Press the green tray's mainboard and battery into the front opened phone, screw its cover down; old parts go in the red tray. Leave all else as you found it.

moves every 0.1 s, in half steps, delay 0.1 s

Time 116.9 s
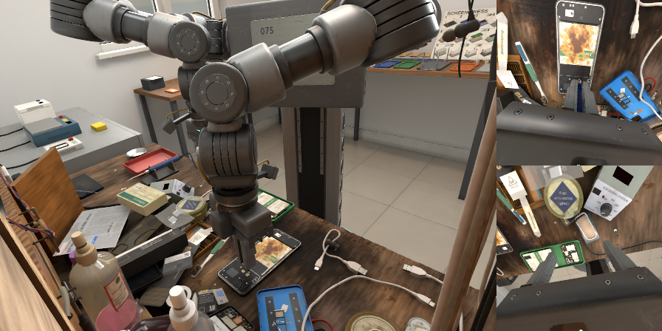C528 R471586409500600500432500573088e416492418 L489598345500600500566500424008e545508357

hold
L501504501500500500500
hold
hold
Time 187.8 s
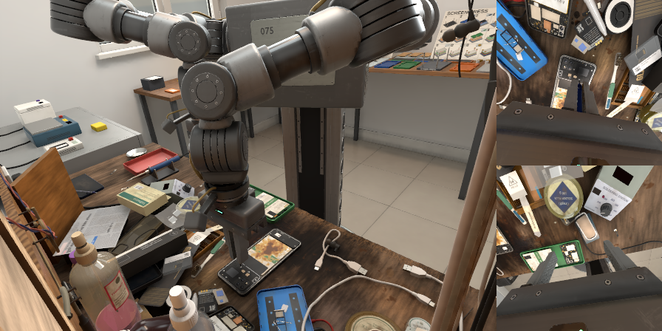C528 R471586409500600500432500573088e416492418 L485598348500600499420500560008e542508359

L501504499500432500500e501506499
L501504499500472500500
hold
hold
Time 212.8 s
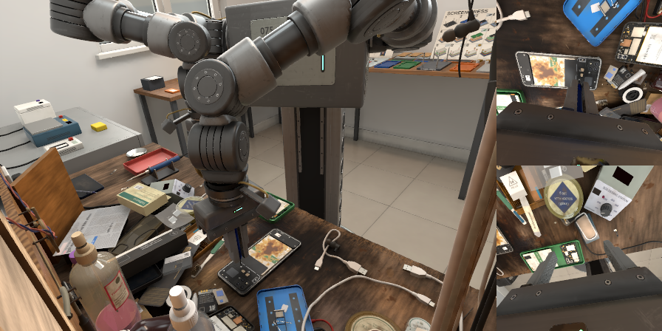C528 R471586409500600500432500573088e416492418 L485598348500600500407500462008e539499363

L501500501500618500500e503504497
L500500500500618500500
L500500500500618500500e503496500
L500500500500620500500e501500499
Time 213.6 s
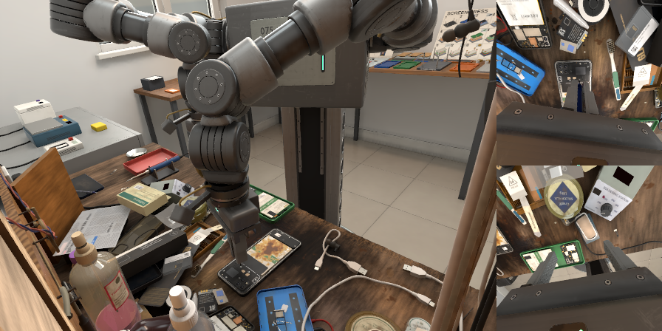C528 R471586409500600500432500573088e416492418 L485598348500600500463500593008e540499363

L500500500500618500500e503504497
L500500500500618500500e500498500
L501500501500618500500e500498500
L500498500500620500500e501502499
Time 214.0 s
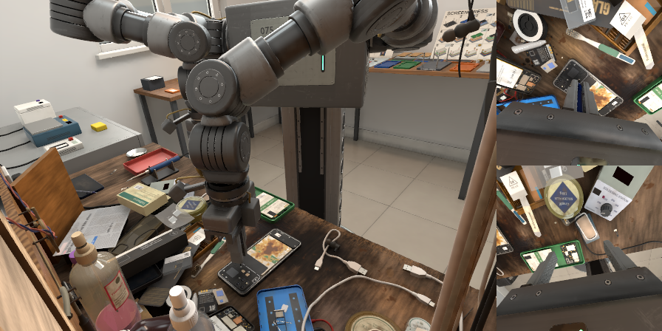C528 R471586409500600500432500573088e416492418 L485598348500600500555500584008e540499363

L500500500500610500500
L500504500500572500500
L500504500500528500500
hold
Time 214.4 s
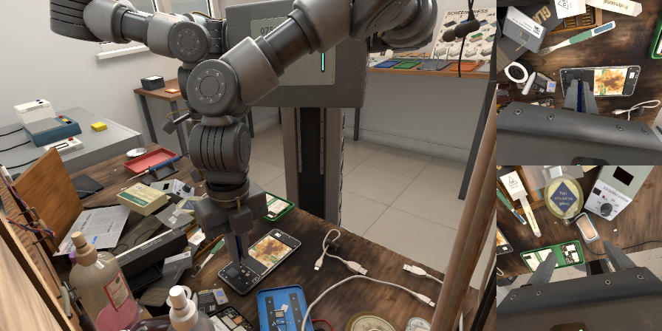C528 R471586409500600500432500573088e416492418 L485598348499600500589501545008e539498363

hold
L500504500500492500500
L500504500500482500500
L501504501500476500500
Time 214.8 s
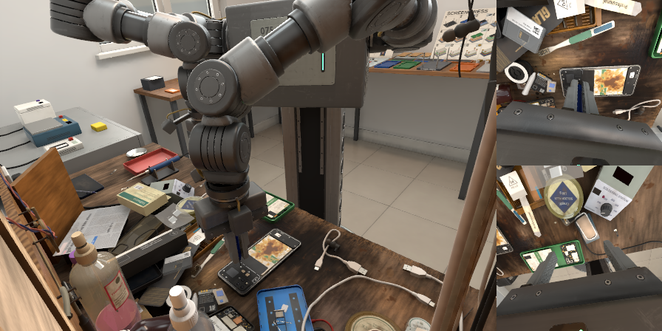C528 R471586409500600500432500573088e416492418 L485598348500600500588500547008e539498363

L501504501500470500500
L500506500500440500500
L500506500503408500500
L500504500501390501500
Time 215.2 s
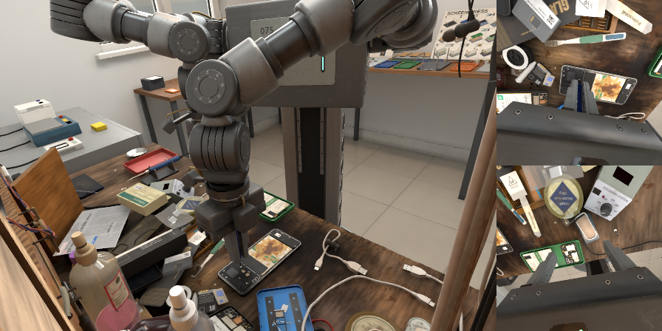C528 R471586409500600500432500573088e416492418 L485598348500600500562500579008e540501362

L500506500500386500500
L500506500500386500500
L500504500500386500500
L500506500500388500500
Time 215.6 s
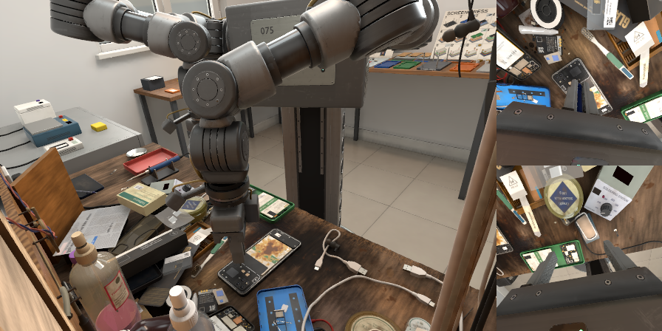C528 R471586409500600500432500573088e416492418 L485598348500600499497501600008e542505360

L500506500500386500500e504514496
L500504500500386500500e500502500
L500504500500386500500e500500500
L500504500500386500500e500502500
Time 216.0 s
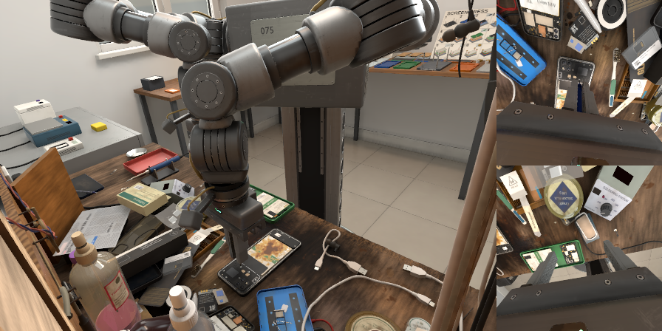C528 R471586409500600500432500573088e416492418 L485598348500600499427500568008e542508359

L500506500500394500500e501506499
L500504500500432500500
L500504500500470500500
hold
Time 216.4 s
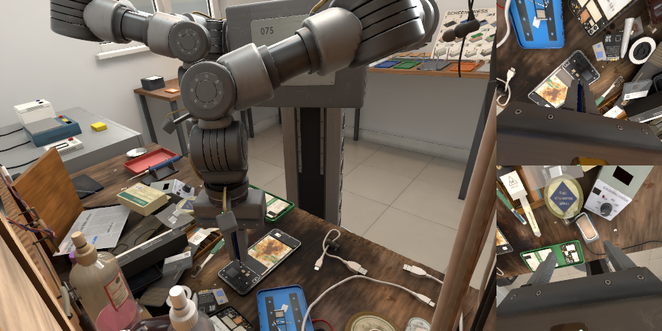C528 R471586409500600500432500573088e416492418 L485598348500600499401500516008e542509359

hold
L500506500500452500500e499496501
L500506500500404500500e500500500
L501504501500382500500e501504499
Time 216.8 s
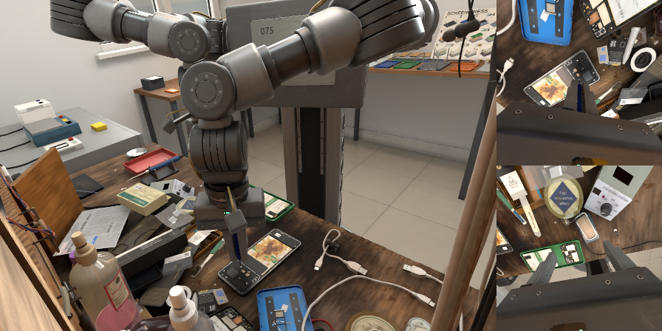C528 R471586409500600500432500573088e416492418 L485598348500600499400500494008e542508359

L503504500501380499500e500502500
L501506499503380500500e500500500
L501504501500378500500e500502500
L501504501500378500500e500500500
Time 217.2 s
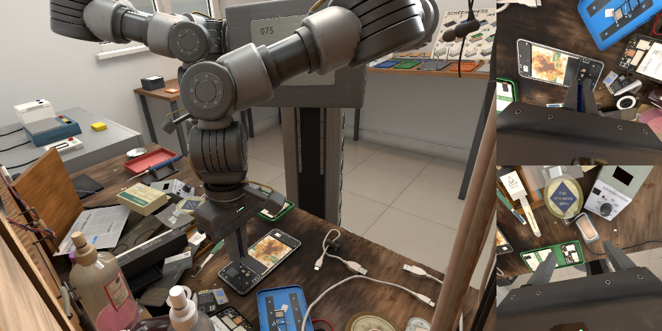C528 R471586409500600500432500573088e416492418 L485598348500600500437500422008e542508359

L501506501501378499500e500502500
L503506500501378499500e501504499
L501504501501378499500e501504499
L501504501500378500500e500500500
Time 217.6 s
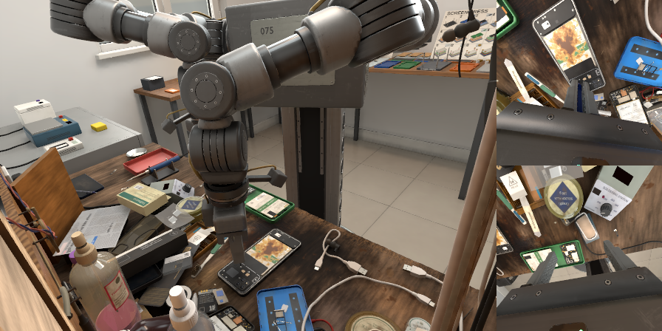C528 R471586409500600500432500573088e416492418 L485598348500600500517500401008e542508359

L501506501500388500500
L501504501500426500500
L501504499503470500500
hold
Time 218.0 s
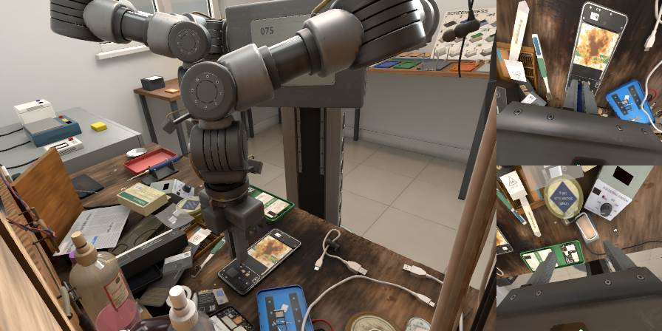C528 R471586409500600500432500573088e416492418 L485598348500600500572500430008e542509359

hold
L501502501e499494501
L501500501
L506500503
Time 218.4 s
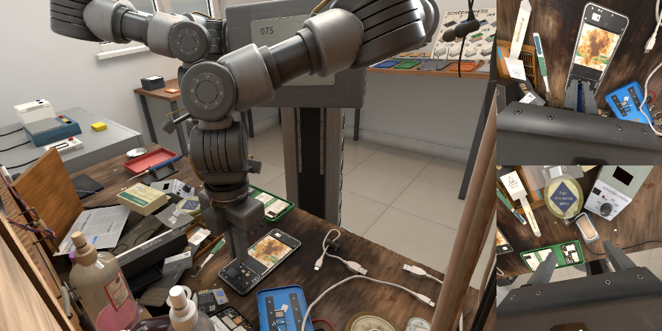C528 R471586409500600500432500573088e416492418 L485598348500600501572501431008e542509359

L511498502
L511496502
L506494500500506500500
L497496500500546500500
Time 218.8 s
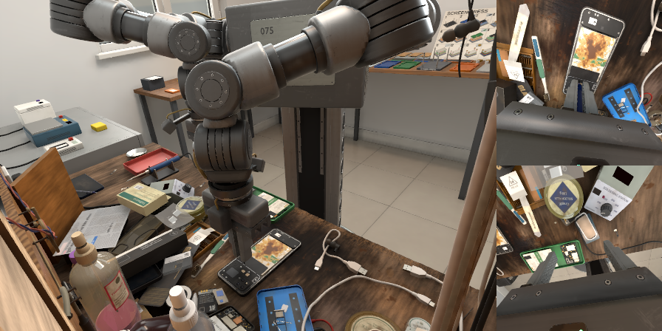C528 R471586409500600500432500573088e416492418 L487597349500600501572501431008e544508358

L494498500500588500500
L492498500499610499500e484472515
L493498499500614500500
L493498499500616500500
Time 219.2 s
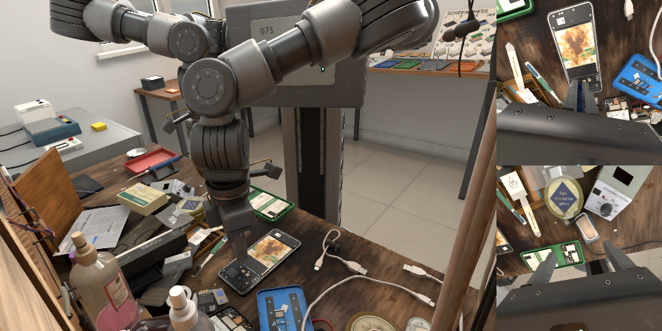C528 R471586409500600500432500573088e416492418 L486597349501600501509500400008e541503361

L493500499500616500500e485474516
L491500498499616501500
L493500499500616500500e492490509
L493498499500616500500e494504503
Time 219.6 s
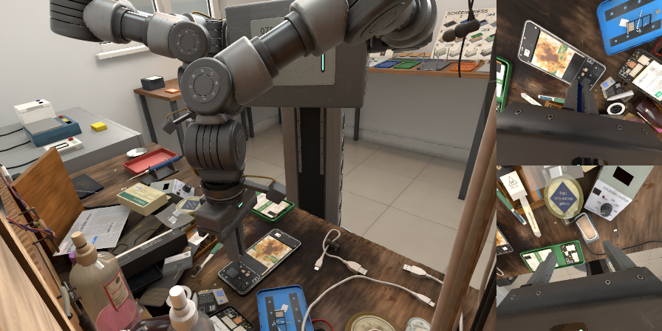C528 R471586409500600500432500573088e416492418 L484597348501600500441500419008e539500363

L493500499500616500500e496506502
L493500499500616500500e494504503
L493500499500616500500e494504503
L493500499500616500500e494506503
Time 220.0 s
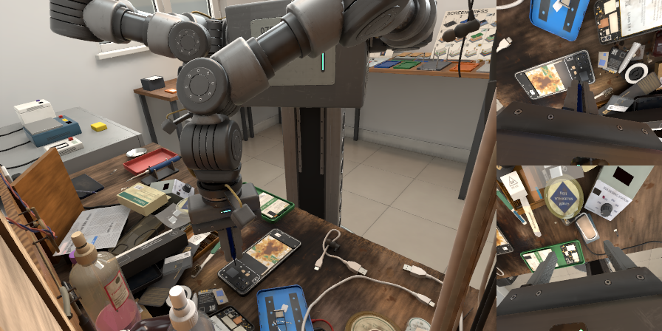C528 R471586409500600500432500573088e416492418 L483597348501600500401501489008e537500364

L491500498500618500500e493504505
L491500498500618500500e496498504
L491498498500616500500e499502501
L493500499500616500500e494504503
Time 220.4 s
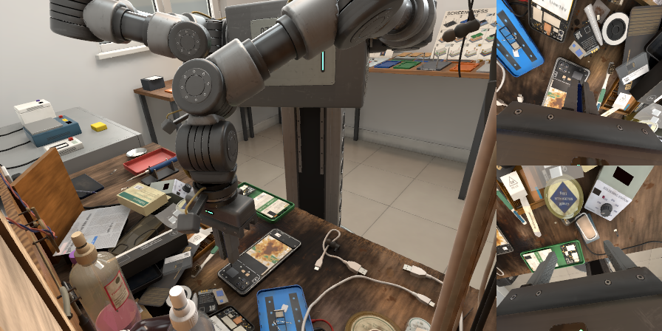C528 R471586409500600500432500573088e416492418 L481597348500600499425501566008e536501365

L493500499500614500500e494506503
L493500499500616500500e494506503
L493500499500616500500e494504503
L492500500500616500500e494506503
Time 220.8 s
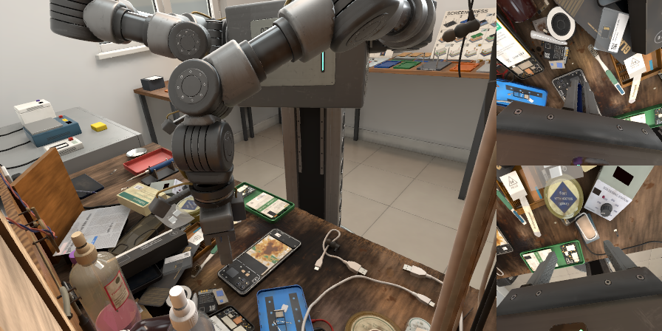C528 R471586409500600500432500573088e416492418 L479597347500600499498501600008e535502365

L492500500500616500500e494506503
L493500499500616500500e493504505
L494500497500608500500e492500506
L496500499500570500500
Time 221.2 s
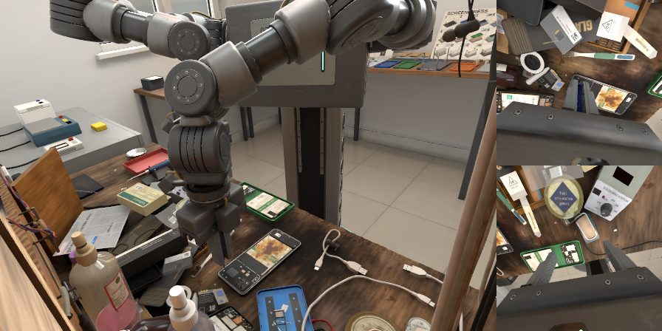C528 R471586409500600500432500573088e416492418 L478597347500600500577500563008e533503367

L497498500500530500500
hold
hold
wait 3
L501498501
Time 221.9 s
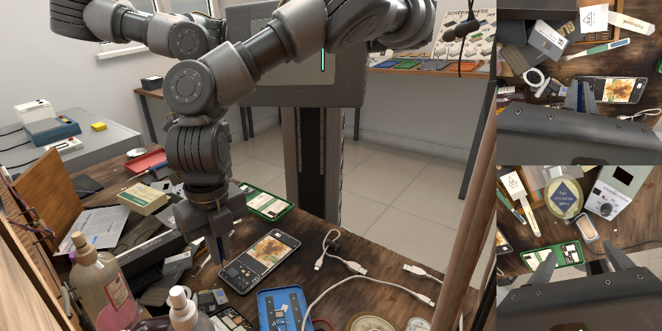C528 R471586409500600500432500573088e416492418 L477597347500600500585500553008e533502367

hold
hold
hold
L500500500
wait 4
L500504500
L500508500
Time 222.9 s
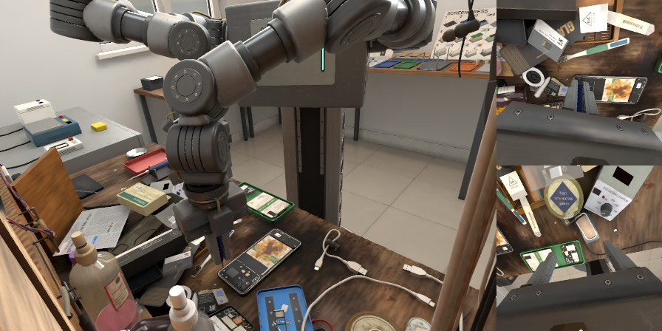C528 R471586409500600500432500573088e416492418 L477597347500600500585500553008e533502367

L500510500
L500506500
hold
L500502500
hold
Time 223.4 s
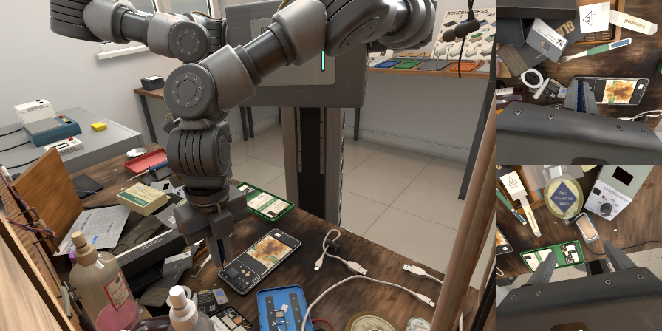C528 R471586409500600500432500573088e416492418 L477598347500600500585500553008e532503367

hold
L500504500500492500500
L500504500500484500500
L500504500500478500500
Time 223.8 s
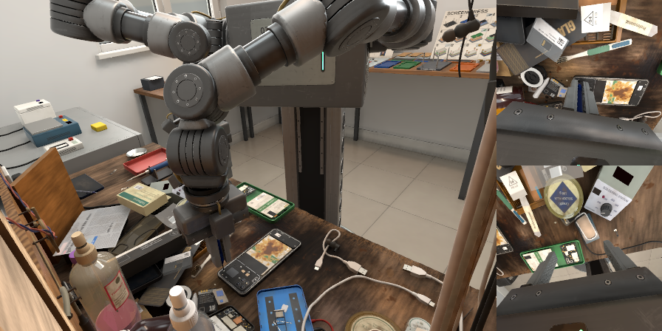C528 R471586409500600500432500573088e416492418 L477598347500600500582500557008e532504367

L500504500500470500500
L500504500501436501500
L500504500501398501500
L500504500500378500500
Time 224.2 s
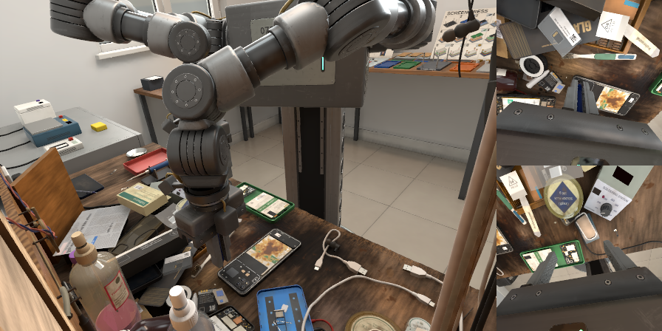C528 R471586409500600500432500573088e416492418 L477598347499600500559501580008e533505366

L501504499500374500500
L501504499500374500500e504526493
L501504499500372500500e503510497
L500504500500374500500e497500503
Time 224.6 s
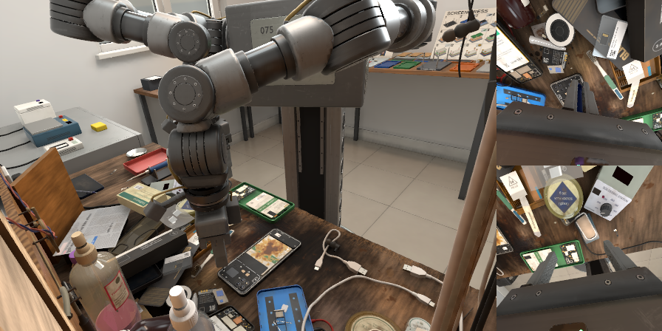C528 R471586409500600500432500573088e416492418 L477598347500600500464500593008e534511365

L500504500500374500500e499502501
L500504500500374500500e497506500
L501504499500374500500e497506503
L501504499500374500500e499502501
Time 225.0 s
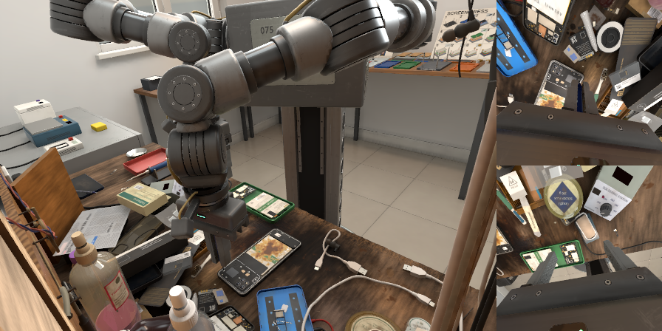C528 R471586409500600500432500573088e416492418 L477598347500600499409500542008e533511365

L503504500500374500500e499500501
L500506500501374499500e496498502
L500504500500374500500e497500503
L501504499500376500500e500510500
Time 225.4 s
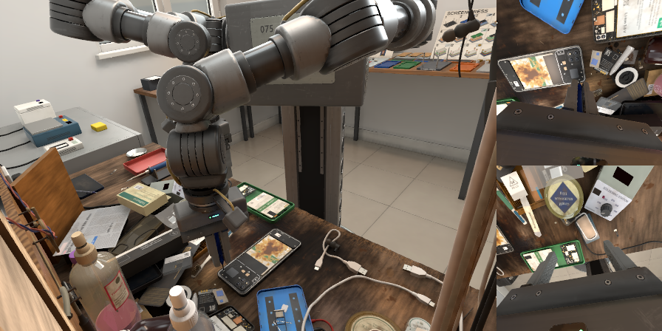C528 R471586409500600500432500573088e416492418 L477598347500600500411500455008e533511365

L501504499500374500500e499510501
L501504499501374499500e497504500
L503504500500374500500e500498500
L503504500500374500500e503500497
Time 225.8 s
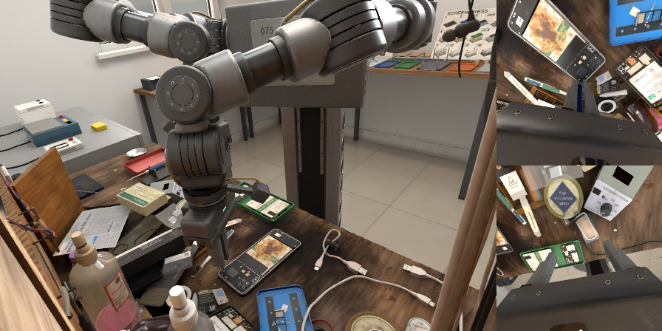C528 R471586409500600500432500573088e416492418 L477598347500600500478500402008e533511366

L503506500500374500500e503502497
L501504499501376499500e500506497
L501504499501382499500e500502500
L500506500500424500500
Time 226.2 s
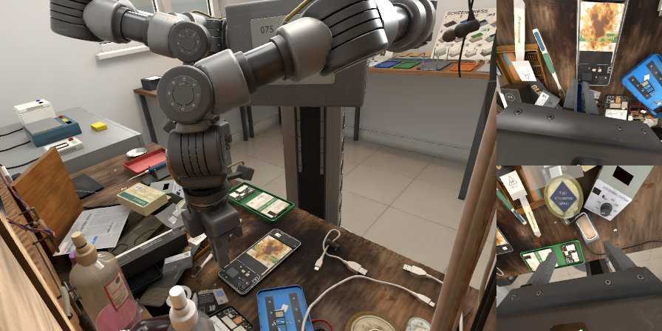C528 R471586409500600500432500573088e416492418 L477598347500600500562500422008e533511365

L501504501500470500500
hold
hold
hold
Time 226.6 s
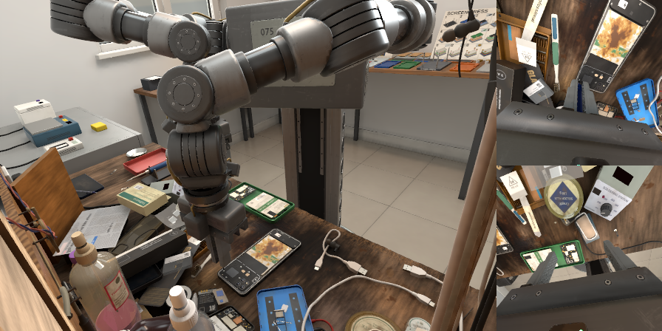C528 R471586409500600500432500573088e416492418 L477598347500600500579500438008e533511365

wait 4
L501500499
L501496499500508500500
L501496499500548500500
L500496500500590500500
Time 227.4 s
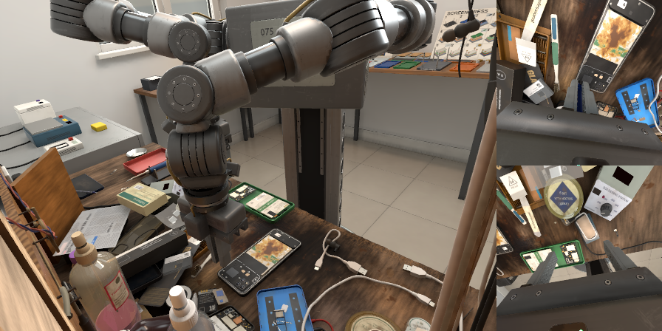C528 R471586409500600500432500573088e416492418 L477598347500600500578500437008e533511365

L499498501500614500500e496468507
L499498501500618500500
L500500500500618500500
L500500500500620500500e497494503
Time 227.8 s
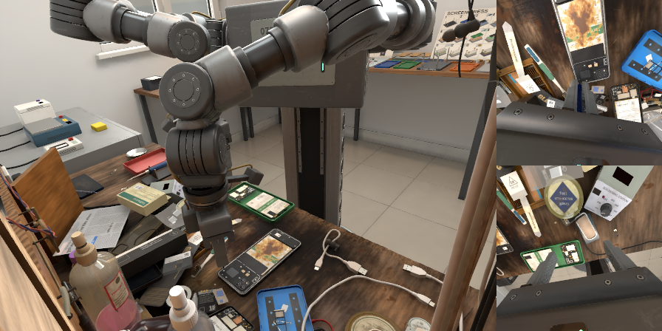C528 R471586409500600500432500573088e416492418 L477598347500600500517500402008e532506366

L503500500500618500500
L500500500500618500500e499498501
L500500500500618500500e499500501
L500498500500620500500e501502499
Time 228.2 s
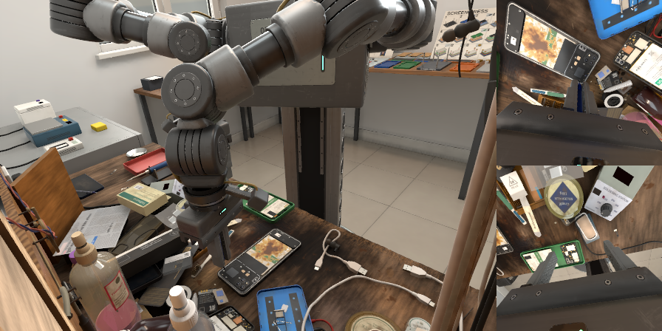C528 R471586409500600500432500573088e416492418 L478598347501600500438501422008e532504367

L500498500500618500500e501500499
L500500500500618500500e500500500
L500500500500616500500e500500500
L500500500500620500500e506498497
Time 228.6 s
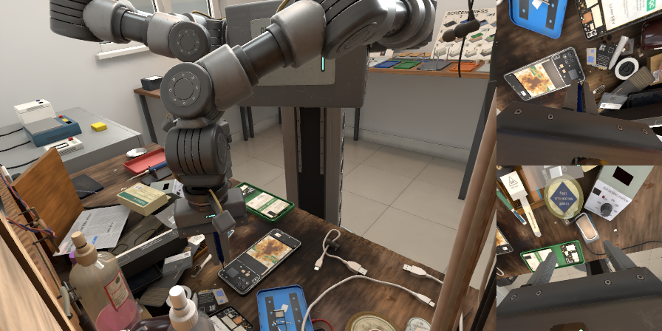C528 R471586409500600500432500573088e416492418 L477598347501600500400501494008e532504367

L500500500500618500500e504494498
L500500500500618500500e506498497
L500498500500618500500e501500499
L500500500500618500500e503504497
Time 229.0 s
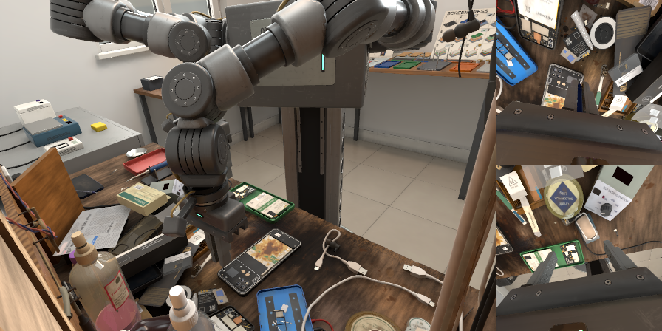C528 R471586409500600500432500573088e416492418 L477598347500600499430501571008e532504367

L500500500500620500500e501500499
L501500501500618500500e501500499
L500498500500618500500
L500500500500618500500e499498501
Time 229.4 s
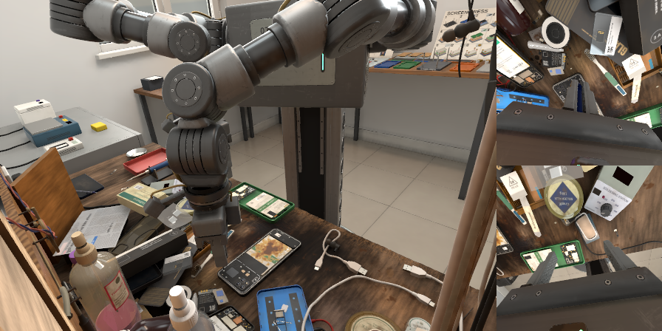C528 R471586409500600500432500573088e416492418 L478598347500600499506501600008e533504367

L500500500500618500500e501502499
L501502501501610499500e503508497
L500502500500574500500
L500504500
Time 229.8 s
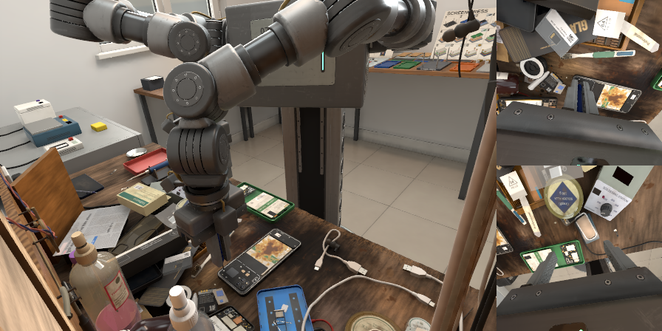C528 R471586409500600500432500573088e416492418 L478598347500600500578500563008e533504367

L500504500
L500502500500500500500
hold
hold
L500502500500492500500
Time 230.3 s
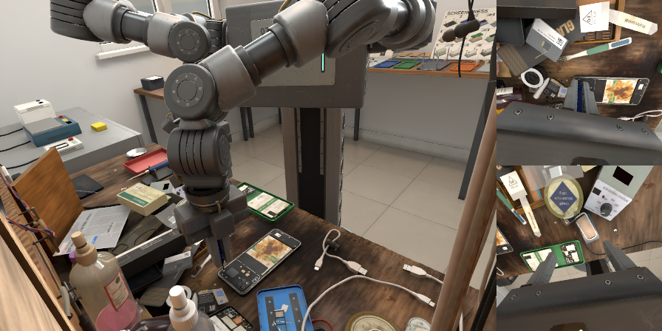C528 R471586409500600500432500573088e416492418 L477598347499600500585501553008e533504367

L500504500500484500500
L500504500500478500500
L500504500500470500500
L500504500500442500500
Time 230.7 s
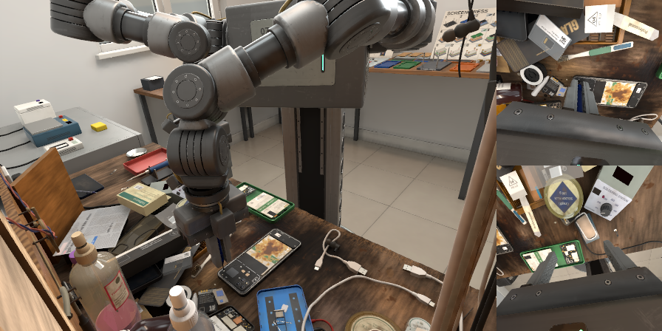C528 R471586409500600500432500573088e416492418 L477598347500600500580501560008e533505367

L500504500500410500500
L500504500501392501500
L500504500501388501500
L500504500500386500500
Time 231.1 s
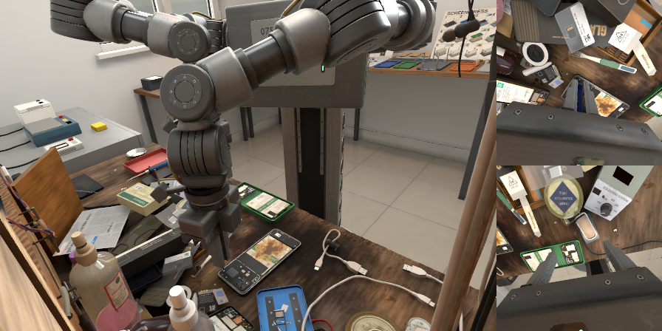C528 R471586409500600500432500573088e416492418 L477598347500600499537501593008e533508365

L500504500500386500500e500508500
L500504500500388500500
L500504500500388500500e501500499
L500504500500388500500e499498499
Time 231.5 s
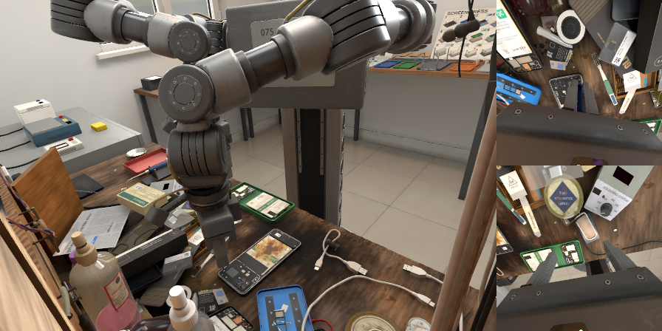C528 R471586409500600500432500573088e416492419 L477598347500600499459501591008e534511365

L501504499500388500500e500496500
L500504500500388500500e500502500
L501504501500396500500e499504501
L500504500501430499500
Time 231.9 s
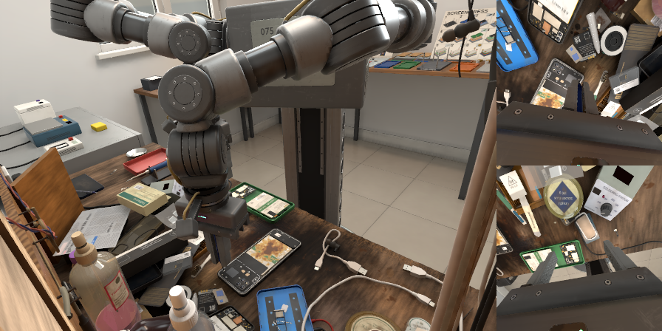C528 R471586409500600500432500573088e416493418 L477598347500600499407500536008e533511365

hold
hold
L503504500500500500500
hold
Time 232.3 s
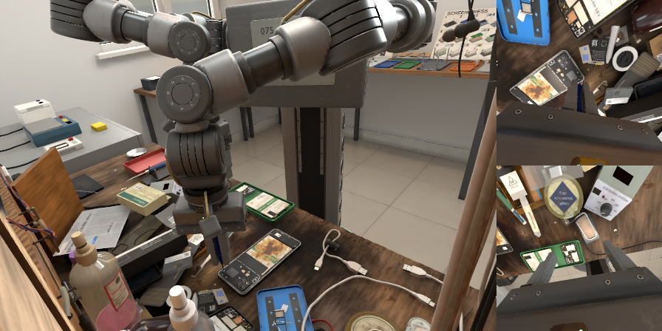C528 R471586409500600500432500573088e416492418 L477598347500600500400500505008e533511365

hold
hold
L501504501500454500500e500502500
L501504501500406500500e499502501
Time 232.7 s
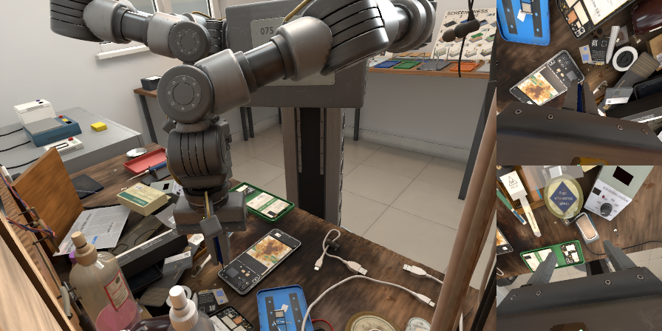C528 R471586409500600500432500573088e416492418 L477598347500600500400500505008e533511365

L501506501501384499500e497502500
L503504500501382499500e497504500
L503504500501380499500e497502503
L501506499500380500500e500504500
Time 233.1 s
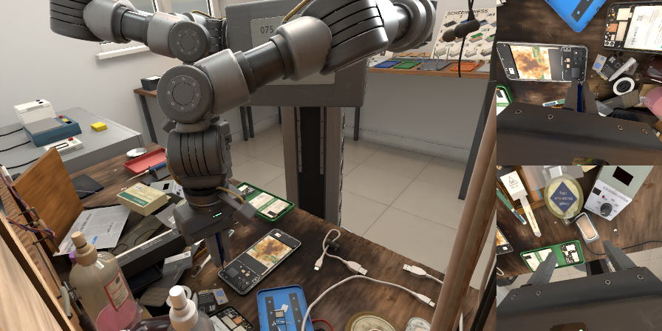C528 R471586409500600500432500573088e416492418 L477598347500600500422500437008e533511365

L503504500500382500500e500498500
L503506500501382499500
L501506499501380499500e499504499
L500504500500382500500e503502497
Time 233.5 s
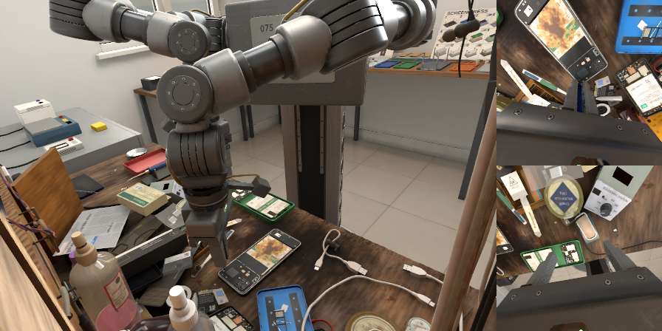C528 R471586409500600500432500573088e416492418 L478598347500600500495500400008e533511365

L500504500500382500500e506498497
L500506500500390500500
L500504500500426500500
hold
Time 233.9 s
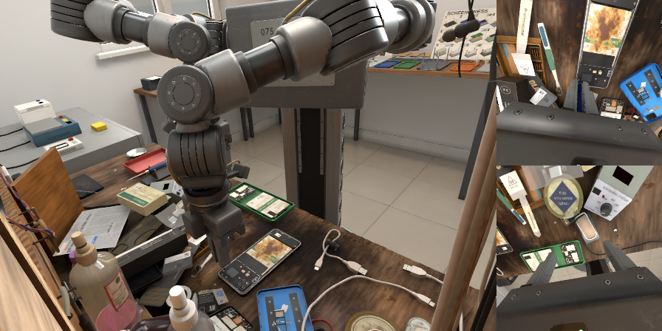C528 R471586409500600500432500573088e416493419 L478598347500600500570500429008e533512365

hold
hold
L500500500
L500496500500508500500
L500496500500548500500e499482501
